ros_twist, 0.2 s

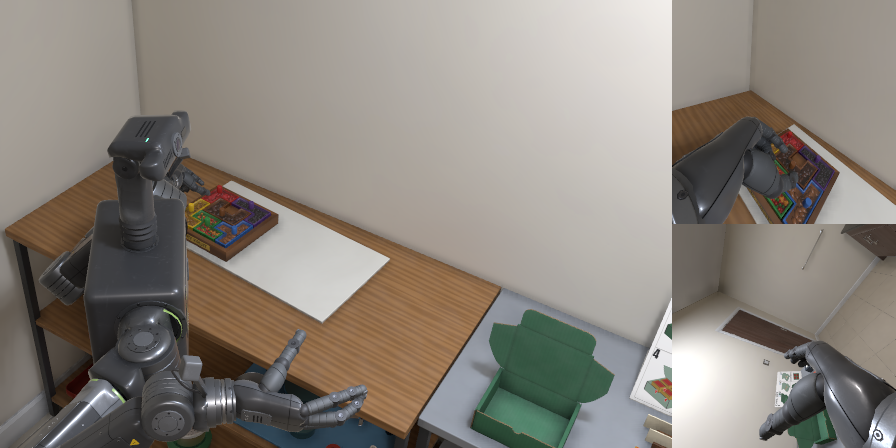R 268 -433 635, 78 60 16, 62 -76 -20, 96, tips 15 -12 123, 21 106 124, 4 106 125, -13 107 122, -28 104 102. L 101 623 200, 72 24 -65, 31 -95 0, 18, tips 15 -23 124, 15 -70 126, 7 -43 74, -10 -41 66, -21 -39 59. Base. Camera 106 -1195 1474, 16 78 -61, 99 -14 7

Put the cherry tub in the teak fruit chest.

finished: true
